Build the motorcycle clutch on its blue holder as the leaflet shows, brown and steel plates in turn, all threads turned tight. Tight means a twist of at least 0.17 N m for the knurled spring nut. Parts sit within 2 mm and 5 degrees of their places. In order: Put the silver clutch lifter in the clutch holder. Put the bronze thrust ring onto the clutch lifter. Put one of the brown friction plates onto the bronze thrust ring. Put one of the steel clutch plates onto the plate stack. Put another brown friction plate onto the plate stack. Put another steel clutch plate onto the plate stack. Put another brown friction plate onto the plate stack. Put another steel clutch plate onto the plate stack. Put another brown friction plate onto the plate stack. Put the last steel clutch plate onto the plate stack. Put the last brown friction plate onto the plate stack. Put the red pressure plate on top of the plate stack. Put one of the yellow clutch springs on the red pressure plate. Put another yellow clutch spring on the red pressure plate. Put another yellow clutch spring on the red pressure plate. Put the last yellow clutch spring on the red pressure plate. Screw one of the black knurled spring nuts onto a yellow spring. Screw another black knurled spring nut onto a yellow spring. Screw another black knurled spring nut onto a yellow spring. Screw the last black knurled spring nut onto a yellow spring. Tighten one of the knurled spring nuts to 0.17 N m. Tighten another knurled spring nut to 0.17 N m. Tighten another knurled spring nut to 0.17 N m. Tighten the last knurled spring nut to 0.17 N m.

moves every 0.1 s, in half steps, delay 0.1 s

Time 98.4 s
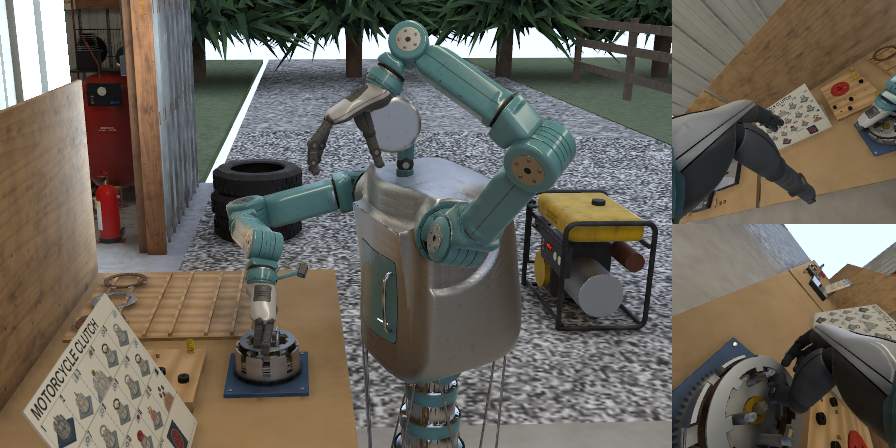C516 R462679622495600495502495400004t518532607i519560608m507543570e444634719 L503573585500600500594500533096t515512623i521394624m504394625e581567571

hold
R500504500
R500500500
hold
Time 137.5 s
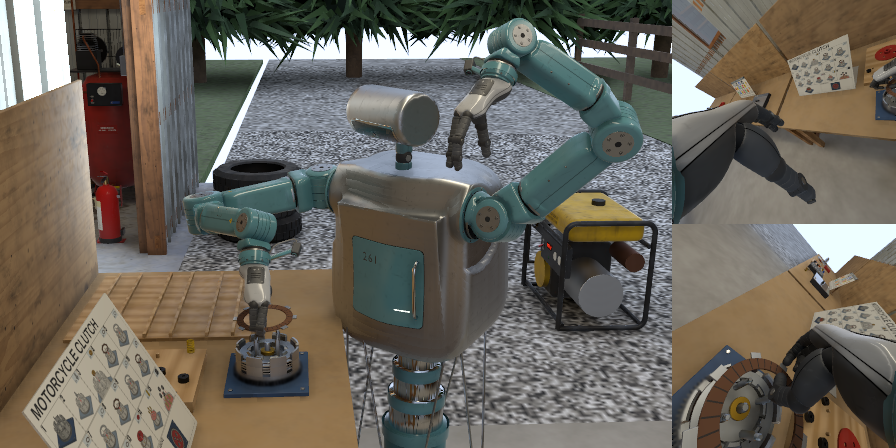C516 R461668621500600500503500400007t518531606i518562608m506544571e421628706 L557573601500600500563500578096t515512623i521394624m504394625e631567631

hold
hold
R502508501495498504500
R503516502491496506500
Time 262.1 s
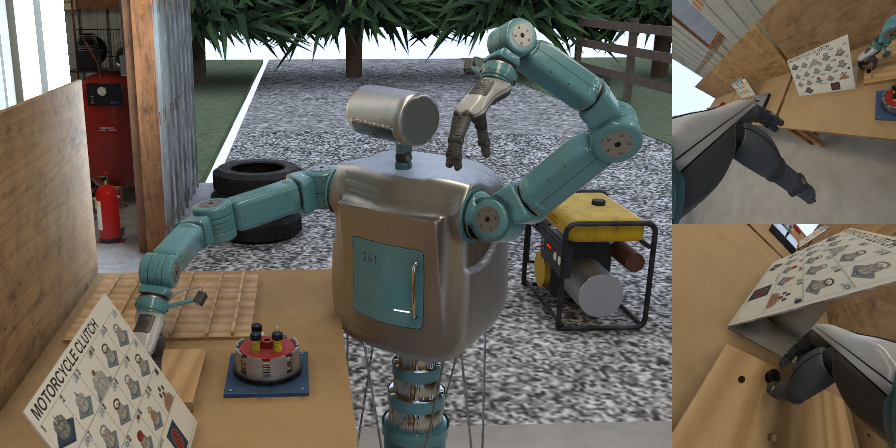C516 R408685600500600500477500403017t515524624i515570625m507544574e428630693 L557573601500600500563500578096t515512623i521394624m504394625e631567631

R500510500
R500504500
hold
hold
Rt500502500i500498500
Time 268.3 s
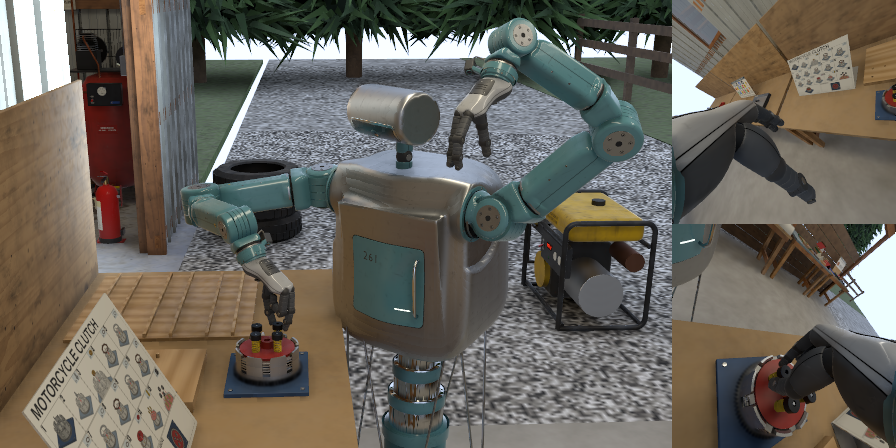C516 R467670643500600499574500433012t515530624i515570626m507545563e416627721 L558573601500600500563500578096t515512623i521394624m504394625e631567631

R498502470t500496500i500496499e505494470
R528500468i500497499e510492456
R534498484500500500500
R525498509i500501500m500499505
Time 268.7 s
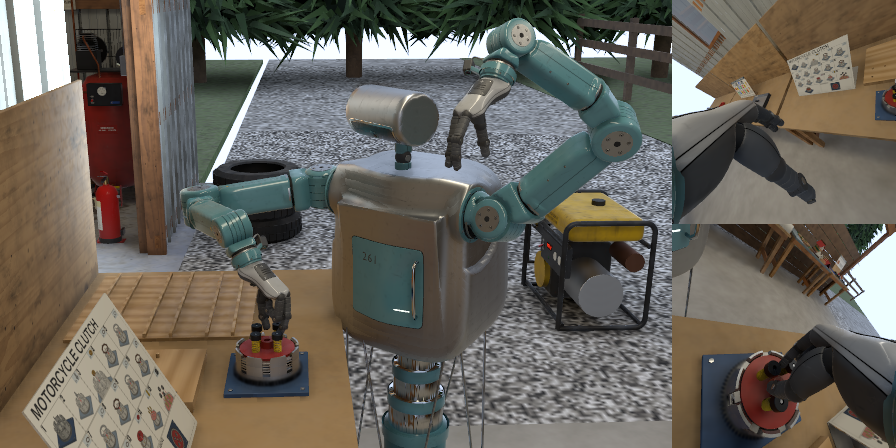C516 R466671637500600500574500432016t515526625i515567625m507545563e417626715 L557573601500600500563500578096t515512623i521394624m504394625e631567631

R525500524t502504499
R526500526t505506499
R502500533t506509499
R474500536t505510499
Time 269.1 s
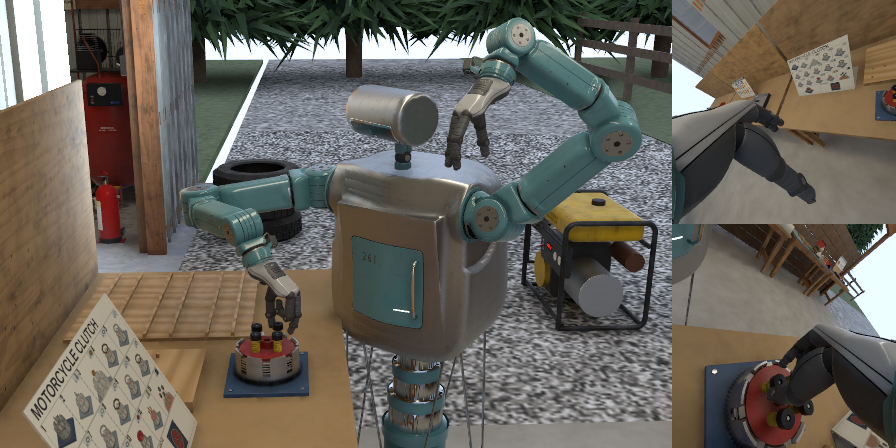C516 R471670640499600500574500432022t512519625i515568625m507544567e417626716 L557573601500600500563500578096t515512623i521394624m504394625e631567631

R463500516t501504500m500500502
R473500490t499500500m499499503
R476500475t499498500i500498500m499500504
R474500474
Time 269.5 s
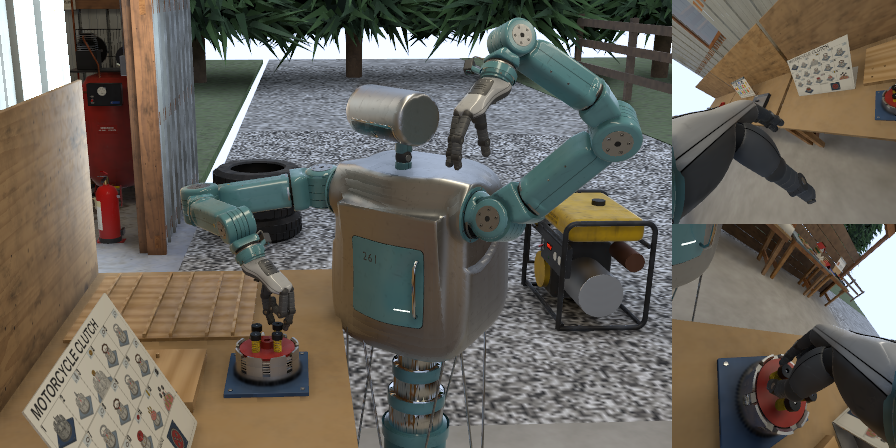C516 R467670643500600500574500433015t516528624i515571626m507544569e416627721 L557573602500600500563500578096t515512623i521394624m504394625e631567631

R499502468i500494499
R529502467i500495499e511492454
R536500485i500499500e507490471
R527498510m500500501e500496500
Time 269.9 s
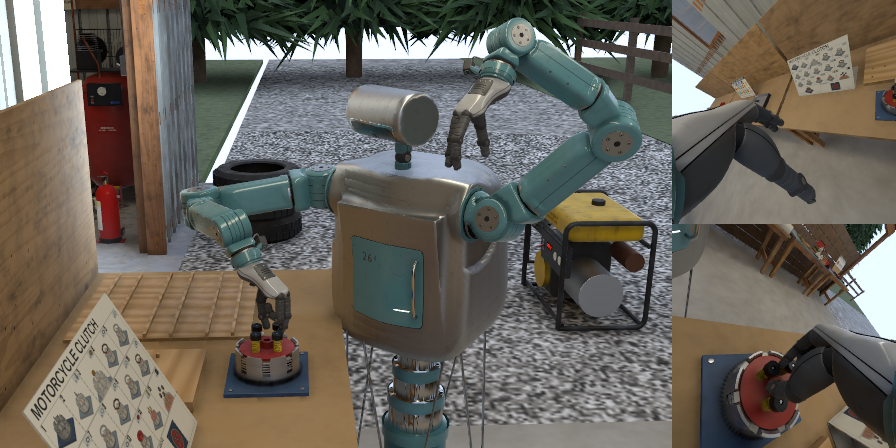C516 R466670637500600500574500433015t516526624i515567625m506544572e417626715 L557573601500600500563500578096t515512623i521394624m504394625e631567631

R525500524
R526500526t505506500
R502500533t507509500
R474500536t505510499
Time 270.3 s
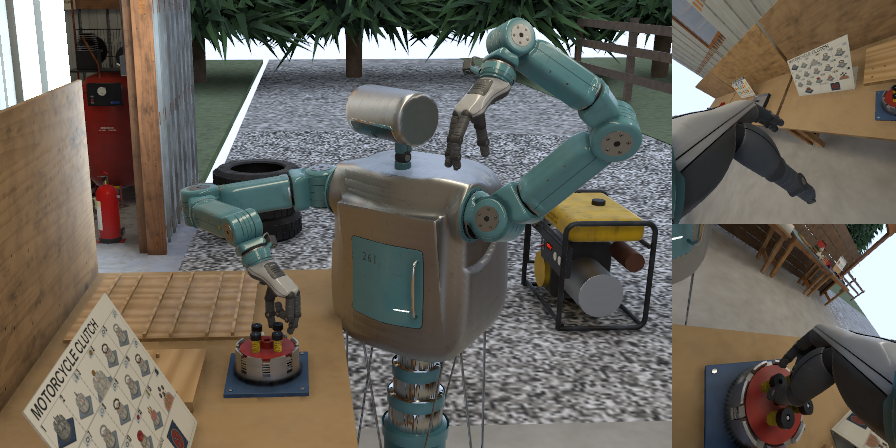C516 R471670640499600500574500432022t512519625i515568625m506543572e417626716 L557573601500600500563500578096t515512623i521394624m504394625e631567631

R465500517t502504500m500500501
R473500490t499500500
R476500475t499498500m500500501
R474500474
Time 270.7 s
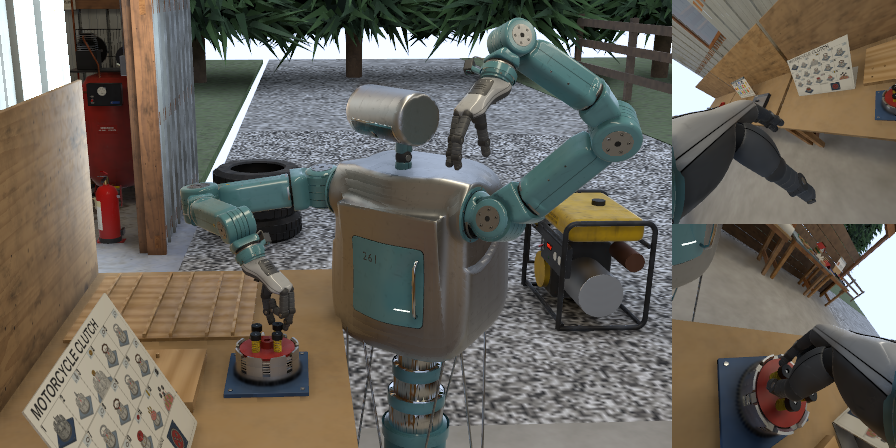C516 R467670643500600500574500433015t517528624i516571626m506543573e416626721 L557573602500600500563500578096t515512623i521394624m504394625e631567631

R499502468t499499500i499494499
R529500467
R537500484i500498500
R527500510i501500500m500500501e500492500
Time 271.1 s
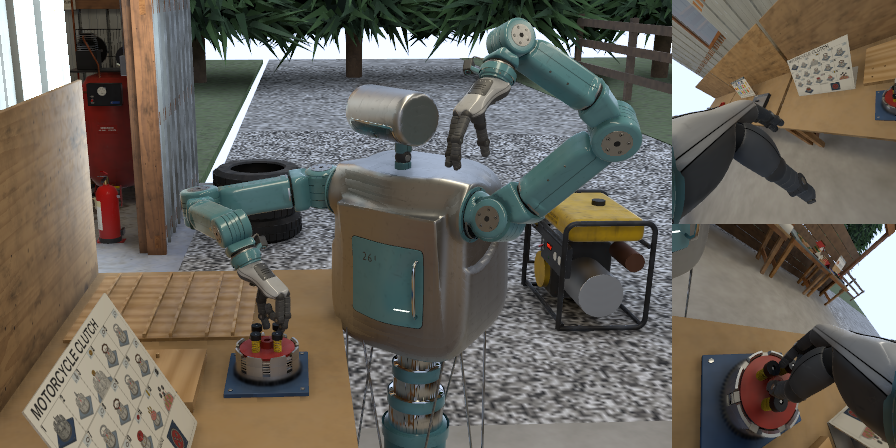C516 R466670637500600500574500433014t515526624i515567625m506543573e417627715 L557573601500600500563500578096t515512623i521394624m504394625e631567631

R525500524i500501500
R526500526t506506500
R502500533t507509499
R474500536t506510499
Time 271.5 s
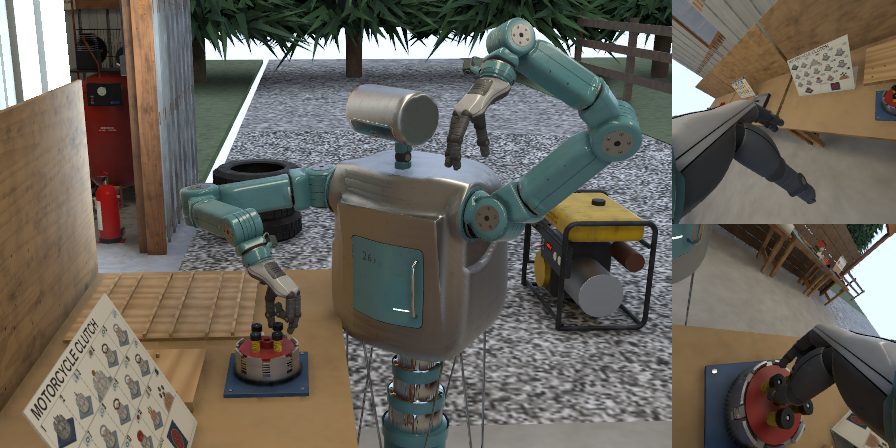C516 R471670640499600500574500432022t512519625i515568625m506543574e417626716 L557573601500600500563500578096t515512623i521394624m504394625e631567631

R465500517t502504499
R473500490t499499500
R476500475
R475502472i500496499
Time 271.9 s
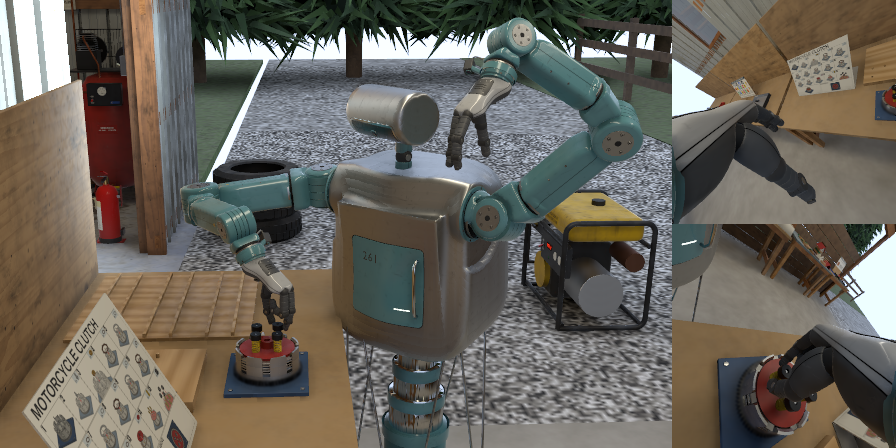C516 R467670643500600500574500433014t517528624i515571626m506543574e416626721 L557573602500600500563500578096t515512623i521394624m504394625e631567631

R499502468i500494499
R529500467i500495499
R536498485i500499500
R527500510e499490497
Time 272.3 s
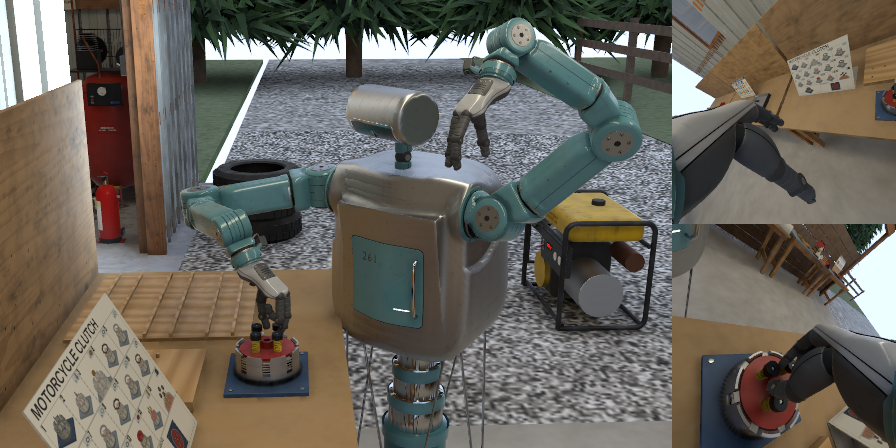C516 R466670637500600500574500433014t515526624i515567625m506543574e417627715 L557573601500600500563500578096t515512623i521394624m504394625e631567631

R525500524
R526500526t506506500
R502500533t507509499
R474500536t506510499
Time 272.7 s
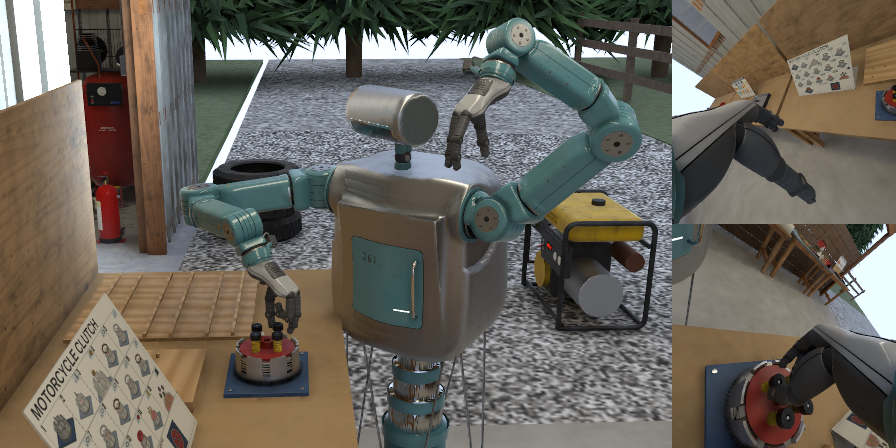C516 R471670640499600500574500432021t512519625i515567625m506543574e417625716 L557573601500600500563500578096t515512623i521394624m504394625e631567631

R466500516t502504499
R473500490t499499500
R475500476i500499500
R470500476
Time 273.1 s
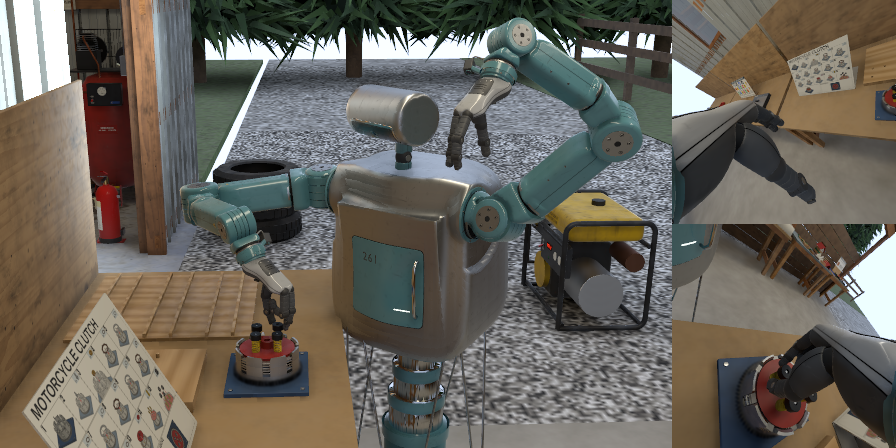C516 R467670643500600500574500433014t517528624i516570626m506543574e416626721 L557573602500600500563500578096t515512623i521394624m504394625e631567631

R477502487i499495499
Ri499494499
Ri500495499
Ri500494499
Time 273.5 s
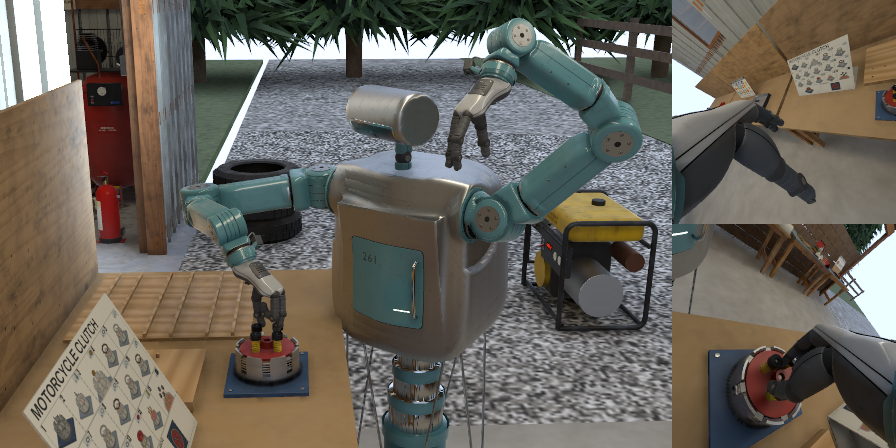C516 R462670640500600500574500433015t516526624i514570626m506543574e416626720 L557573601500600500563500578096t515512623i521394624m504394625e631567631

R502500497i501494499
R519500482
R537500469
R537498484t499500500i500499500
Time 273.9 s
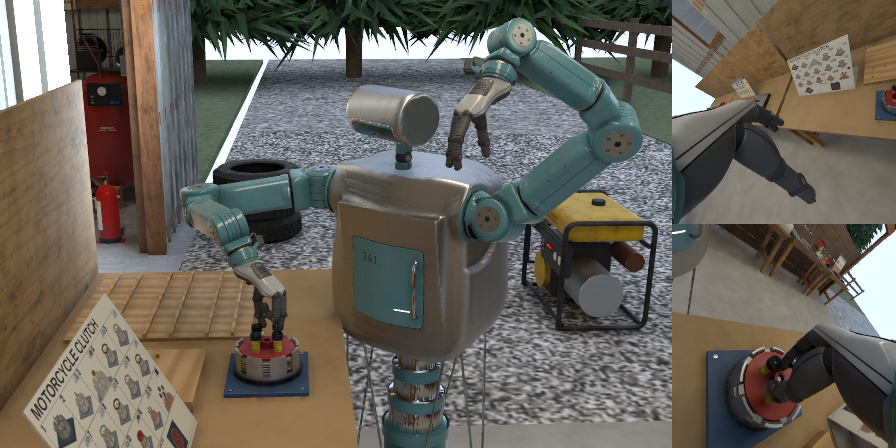C516 R464670638500600500574500432014t516526624i515566625m506543574e417626718 L557573601500600500563500578096t515512623i521394624m504394625e631567631

R527498510i500502500
R525500524i500503501e497494512
R526500526t505506500e497492512
R502500533t507509500
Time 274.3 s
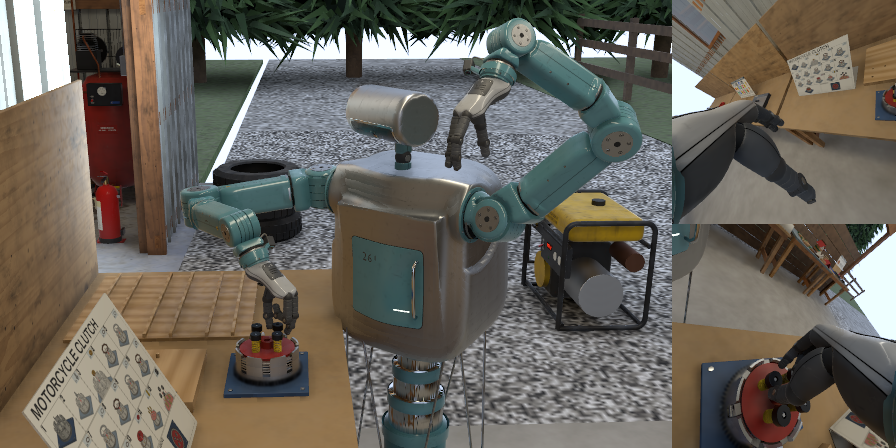C516 R470670638499600500574500432020t510519625i515566625m506543574e417626716 L557573601500600500563500578096t515512623i521394624m504394625e631567631

R474500536t506511499
R466500516t502504500
R473500490t500499500
R475500476t499498500
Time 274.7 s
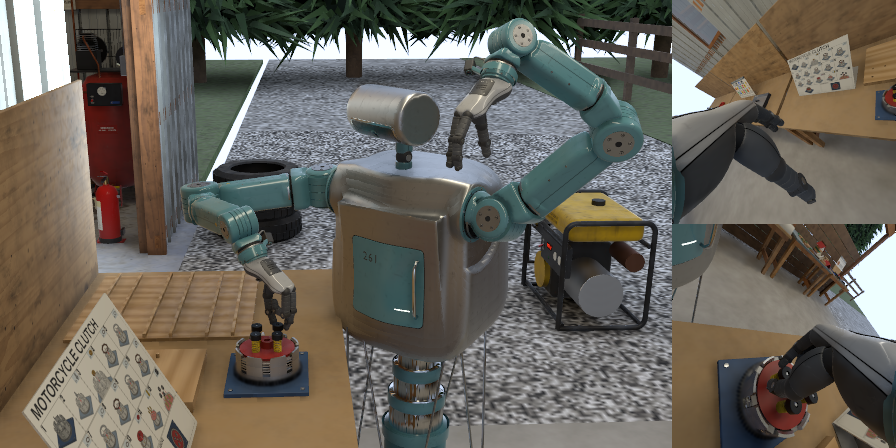C516 R467670644500600500574500432013t517528624i516569626m506543574e416626722 L557573601500600500563500578096t515512623i521394624m504394625e631567631

R474500474i499497499
R499502468t499499500i499494499
R528500465i500494498
R536500485i500499500
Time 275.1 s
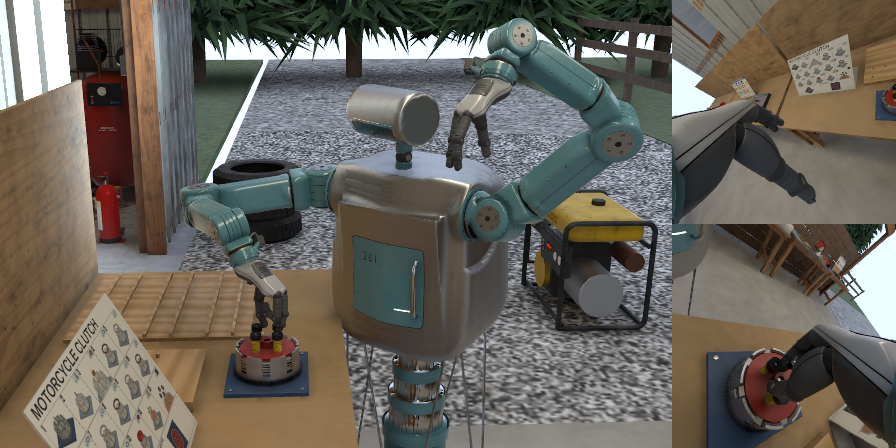C516 R464670638500600500574500432015t516526624i515569626m506543574e417626718 L557573601500600500563500578096t515512623i521394624m504394625e631567631

R527500510
R525500524
R526500526t505506499e496490509
R504500534t507509499
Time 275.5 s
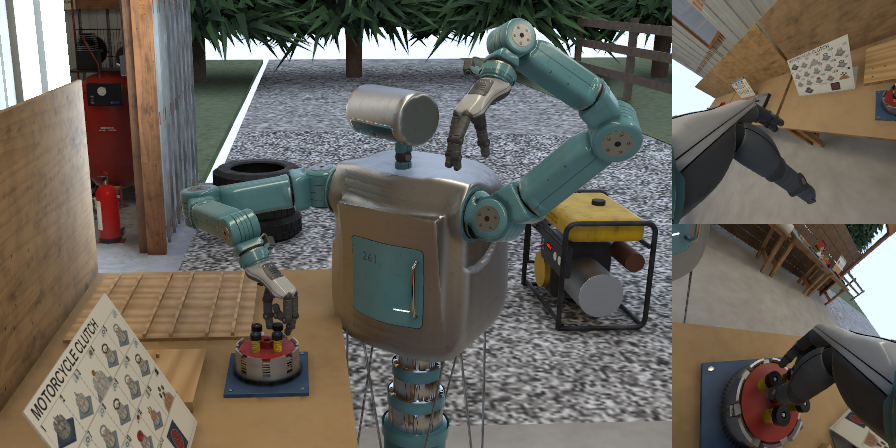C516 R470670638499600500574500432021t510519625i515568626m506543574e417626716 L557573601500600500563500578096t515512623i521394624m504394625e631567631

R474500536t506510499
R464500515t502504500
R473500490t499499500
R475500476
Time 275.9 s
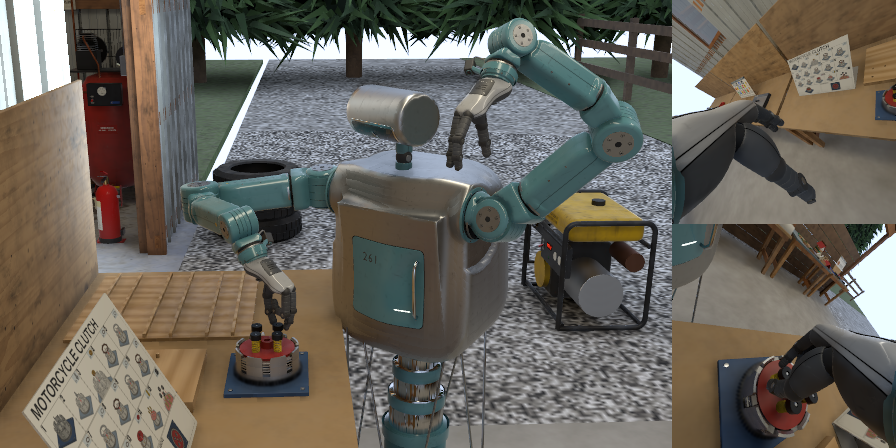C516 R467670644500600500574500433013t517528624i515569626m506543574e416625722 L557573601500600500563500578096t515512623i521394624m504394625e631567631

R474502474
R499502468i500494498
R529500467
R536498485i500499499
